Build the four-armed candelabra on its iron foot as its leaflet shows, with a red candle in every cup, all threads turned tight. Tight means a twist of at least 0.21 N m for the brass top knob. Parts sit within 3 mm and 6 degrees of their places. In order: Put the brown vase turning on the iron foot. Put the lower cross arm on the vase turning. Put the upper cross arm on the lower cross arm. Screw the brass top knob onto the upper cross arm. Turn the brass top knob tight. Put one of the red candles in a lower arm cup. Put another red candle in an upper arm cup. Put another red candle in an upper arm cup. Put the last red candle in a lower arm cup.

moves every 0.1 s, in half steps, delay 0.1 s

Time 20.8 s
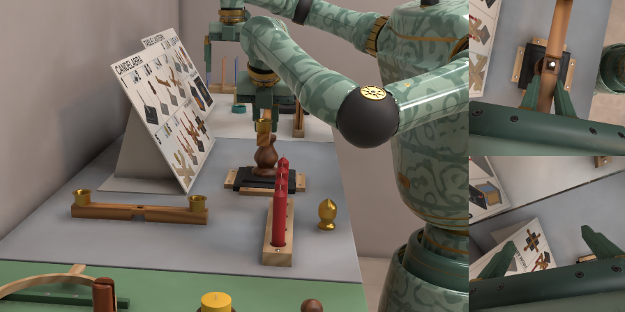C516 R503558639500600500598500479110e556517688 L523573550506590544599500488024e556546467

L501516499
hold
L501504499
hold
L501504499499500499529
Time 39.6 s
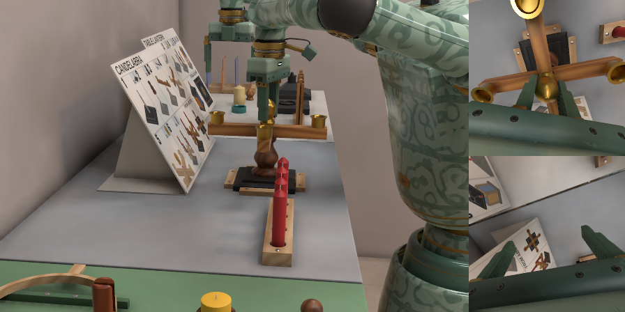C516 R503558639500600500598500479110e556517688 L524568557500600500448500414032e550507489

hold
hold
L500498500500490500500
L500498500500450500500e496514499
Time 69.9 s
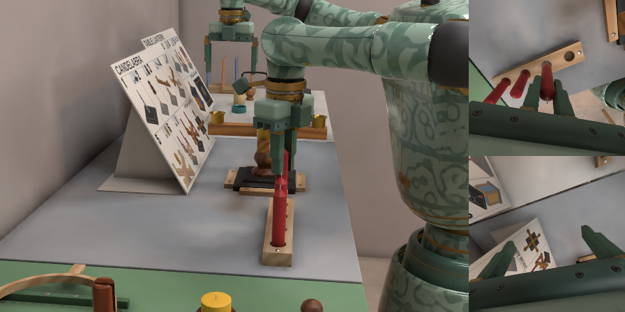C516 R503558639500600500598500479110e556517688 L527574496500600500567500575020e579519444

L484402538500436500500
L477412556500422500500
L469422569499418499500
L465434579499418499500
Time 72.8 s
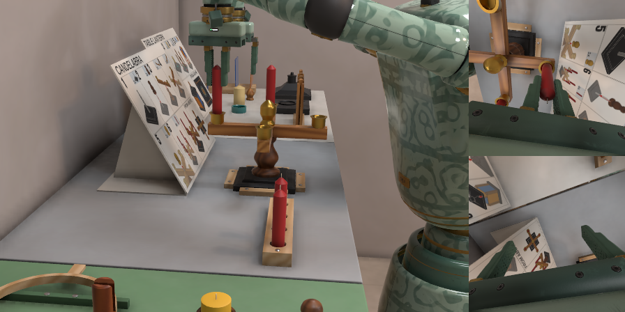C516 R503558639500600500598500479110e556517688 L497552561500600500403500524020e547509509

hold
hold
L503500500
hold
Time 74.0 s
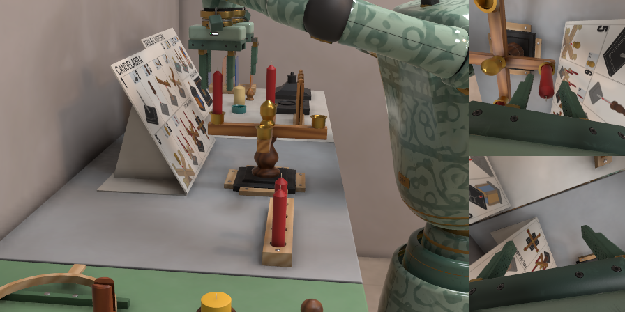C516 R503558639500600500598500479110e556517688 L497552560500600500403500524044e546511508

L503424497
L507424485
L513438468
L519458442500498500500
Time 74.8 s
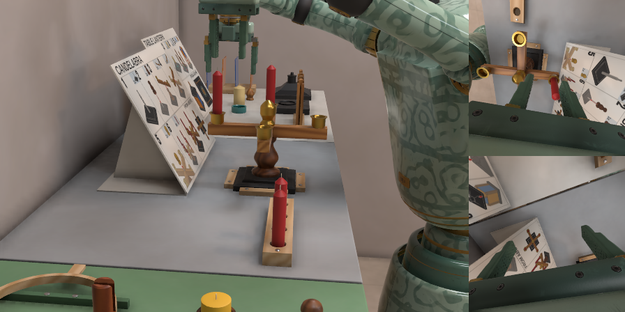C516 R503558639500600500598500479110e556517688 L504535541499600500402499522044e552499494

L538538396500494497500
L538544396500494497500
L537546397499496499500
L537550400499494499500
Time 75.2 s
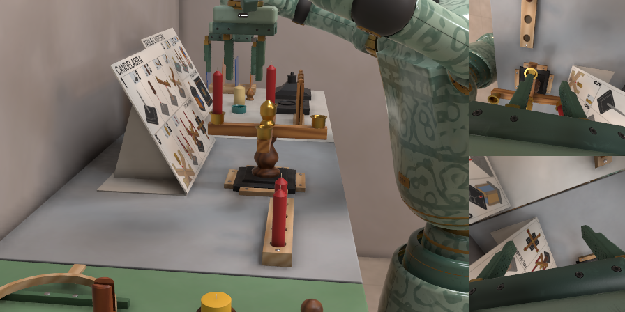C516 R503558639500600500598500479110e556517688 L511543520500600500402500518044e559504471

L534552403
L534556406499496499500
L534560406499494499500
L534562408
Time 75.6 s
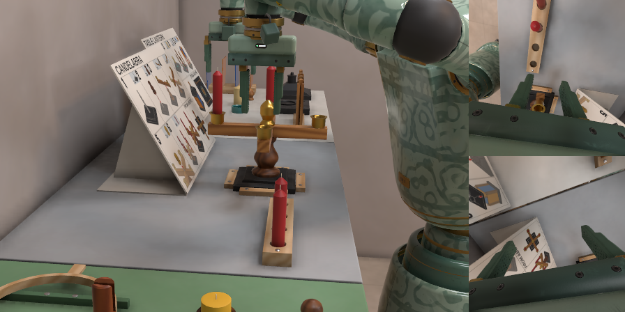C516 R503558639500600500598500479110e556517688 L518554500500600500401500515044e570512453

L531564414500496500500
L526562430
L519556454
L510538476
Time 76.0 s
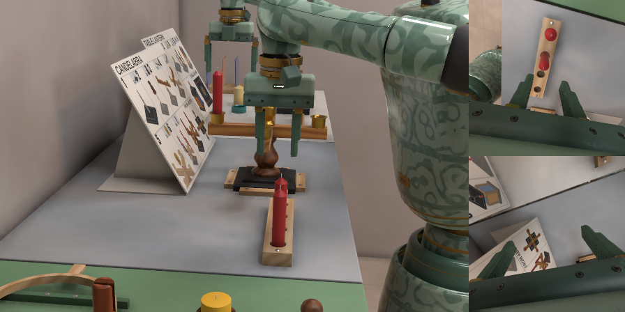C516 R504558639500600500598500479110e556517688 L524567483500600500401500512044e582520442

L503516492
L501502499500498500500
hold
hold
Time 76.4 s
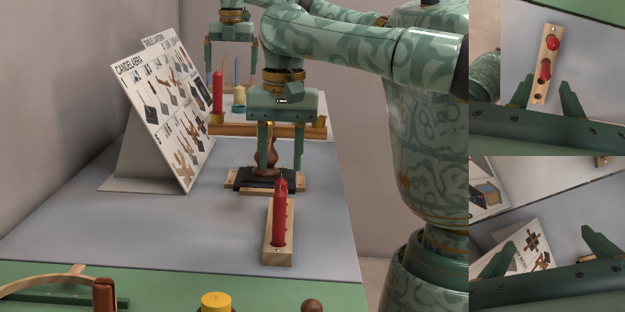C516 R503558639500600500598500479110e556517688 L524571481500600500401500512044e584523440

L504520501
L506540503
L504552501
L501554501
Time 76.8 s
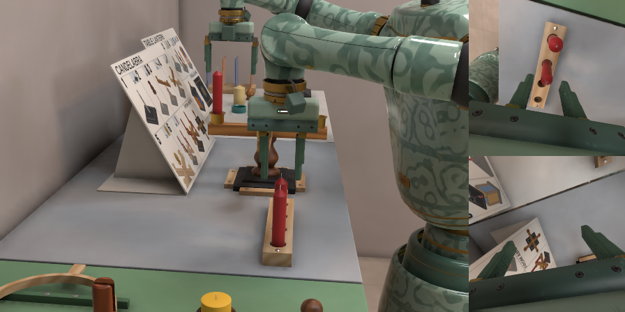C516 R503558639500600500598500479110e556517688 L525577482500600500401500512044e585525440

L501546501
L503534500
L501518499
L500506500500500500500
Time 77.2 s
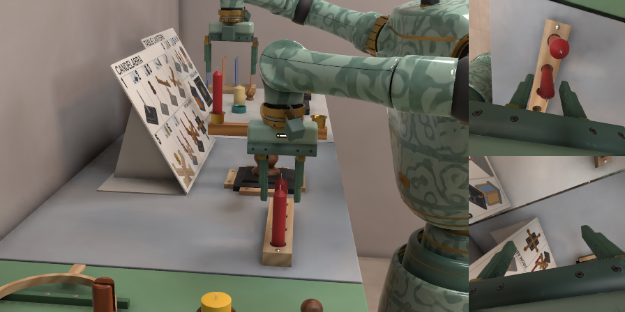C516 R503558639500600500598500479110e556517688 L525585482500600500401500512044e585530440

hold
L501498501500500500460
L501498499500500500460
L501498499500500500460
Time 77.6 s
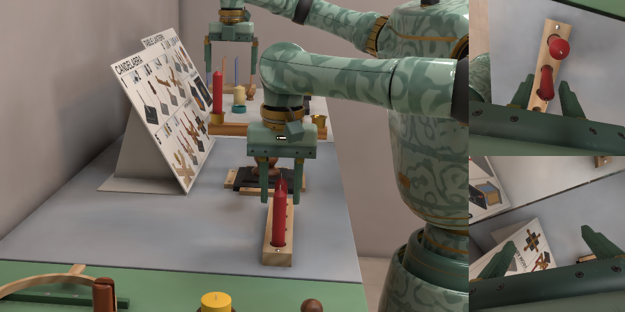C516 R503558639500600500598500479110e556517688 L525586482500600500401500512026e584530440

L500498500500500500490
L501496501500500500490
L501478501500500500490
L501458501
L504438507
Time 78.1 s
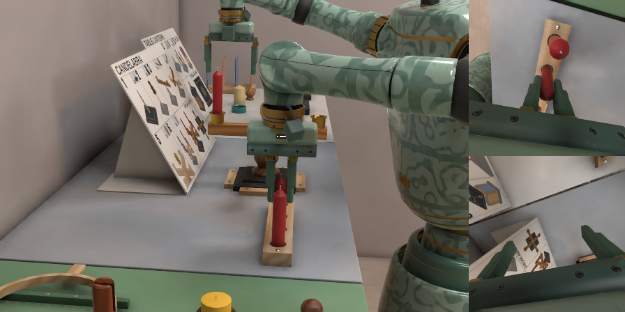C516 R503558639500600500598500479110e556517688 L525584482500600500401500512020e585529440

L507426518
L515420538
L523420558
L526426572
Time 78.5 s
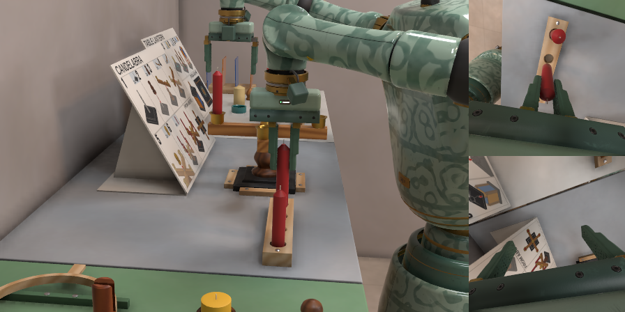C516 R503558639500600500598500479110e556517688 L526570486500600500401500512020e583523441

L530434580
L532440587
L533446588
L534452592
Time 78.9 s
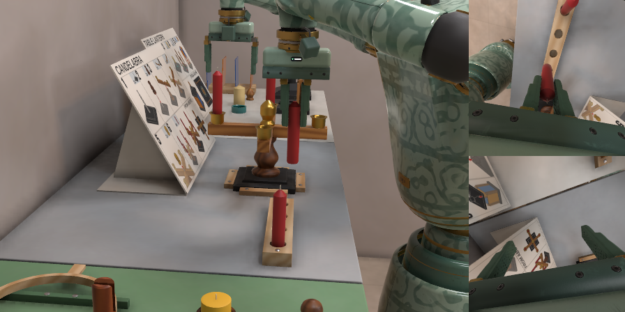C516 R503558639500600500598500479110e556517688 L532556502500600500401500512020e577516446

L536458594
L536466597
L536470599
L536476599
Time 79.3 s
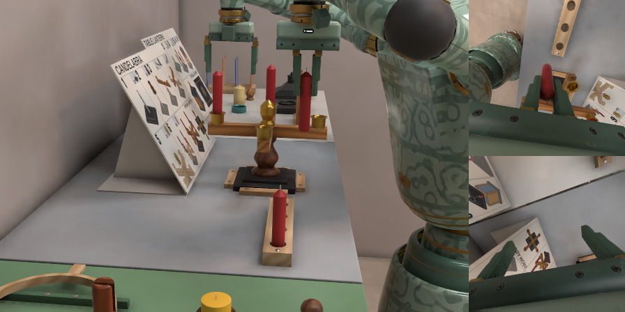C516 R504558639500600500598500479110e556517687 L539547521500600500401500512020e567510457

L537484601
L536492599500500500500
L533500594
L527508574
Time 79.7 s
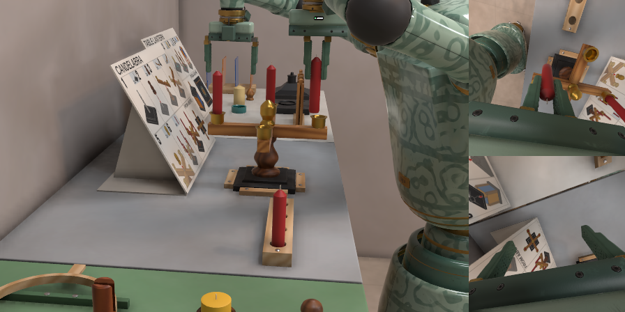C516 R503558639500600500598500479110e556517687 L546543542500600499401500512020e556507473

L518514550
L510510524
hold
hold
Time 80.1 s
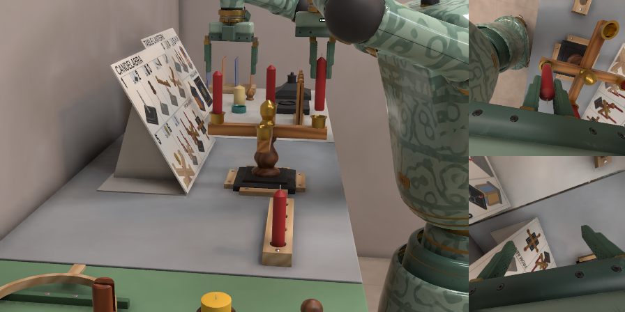C516 R503558639500600500598500479110e556517687 L550545553500600500401500511020e551508483

hold
L501508504
L503518506
L501526504
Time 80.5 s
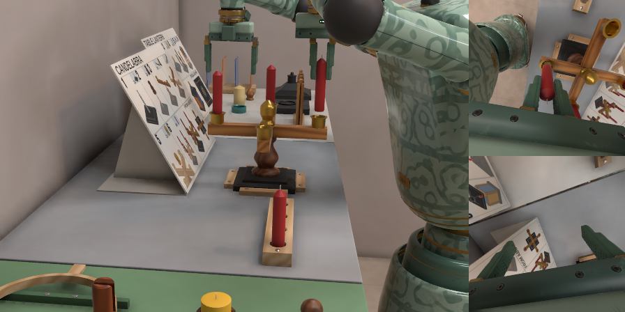C516 R504558639500600500598500479110e556517688 L551546554500600500401500512020e551509483

L500528500
L501528499
L503526500
L501516501
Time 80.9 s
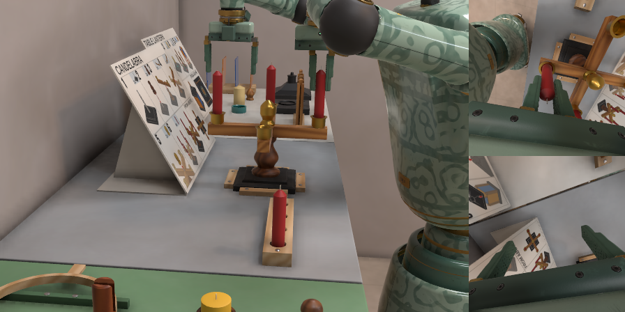C516 R503558639500600500598500479110e556517688 L551552554500600500401500512020e550513483

hold
hold
L501500499500500500524
hold
hold
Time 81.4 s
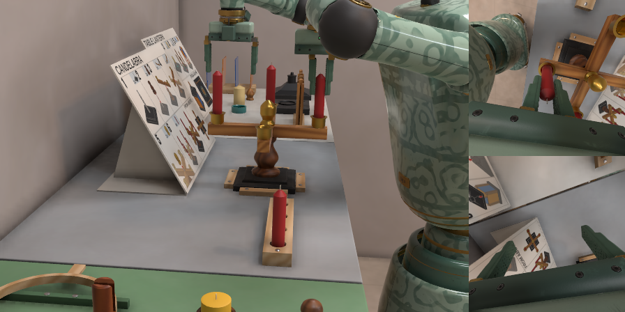C516 R503558639500600500598500479110e556517688 L550554554500600500401500512020e550514483

hold
L501494501
L501478501
L501456499
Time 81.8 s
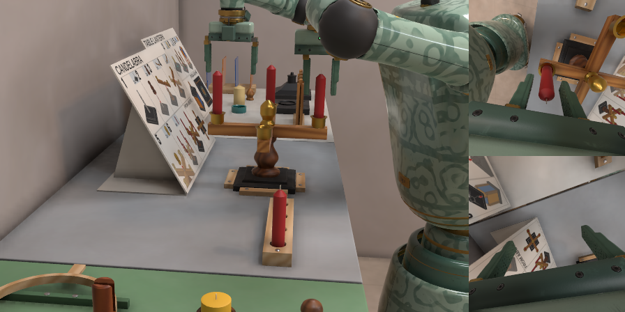C516 R503558639500600500598500479110e556517688 L550554554500600500401500512044e550514483

L500436497
L499426493
L495430480
L489444460
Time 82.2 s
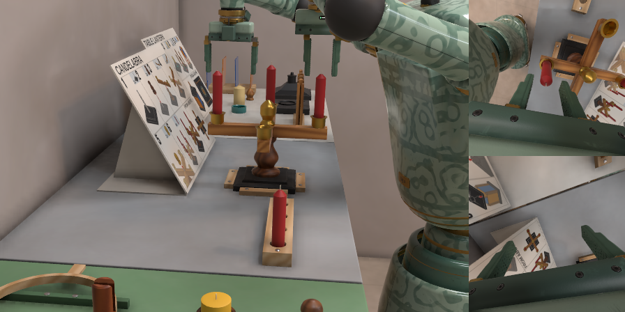C516 R503558639500600500598500479110e556517688 L550542554500600500401500512044e552506483

L481466435
L474484413
L469502402
L469516399500500500500
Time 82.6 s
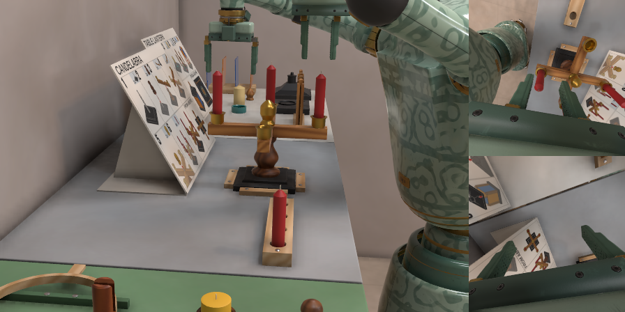C516 R503558639500600500598500479110e556517688 L546534541500600500401500512044e559501473

L469526399
L469530396
L469536399
L470540401
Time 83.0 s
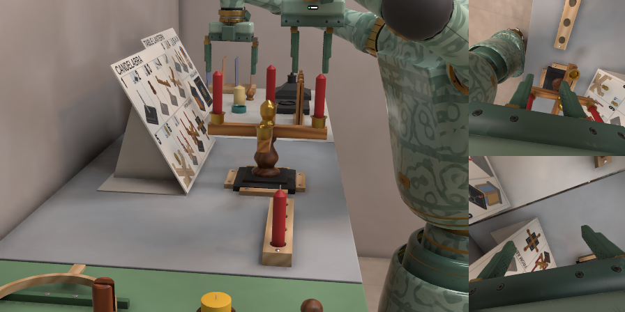C516 R503558639500600500598500479110e556517688 L540539520501600501401500512044e569505457

L470542403
L469546402
L469548405
L470550406
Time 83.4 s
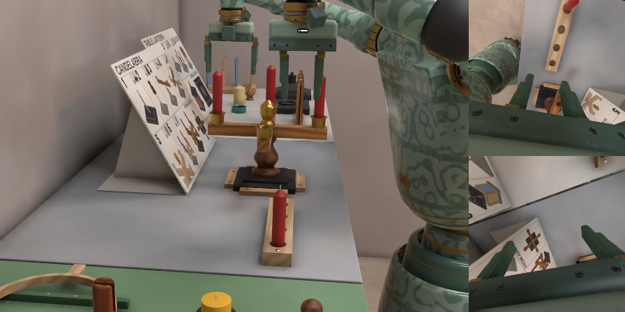C516 R504558639500600500598500479110e556517688 L533547500500600500401500512044e579511446

L471552408
L471556408
L471560413
L474564419
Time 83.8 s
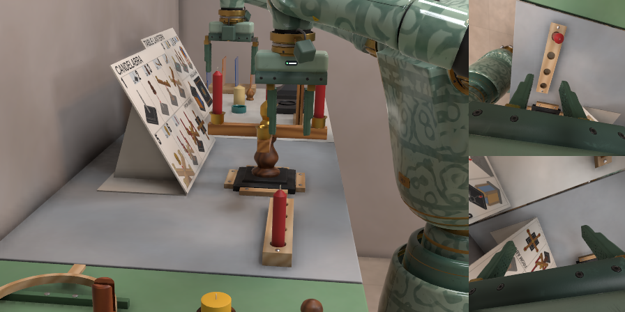C516 R504558639500600500598500479110e556517688 L527558480501600500401501512044e586517440

L482558442
L488546464
L493526484
L499510496
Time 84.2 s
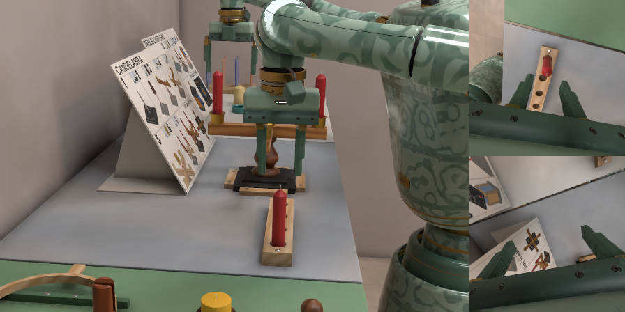C516 R504558639500600500598500479110e556517688 L523570467501600500401501512044e589523438

hold
hold
L504520501501500501500
L507540501
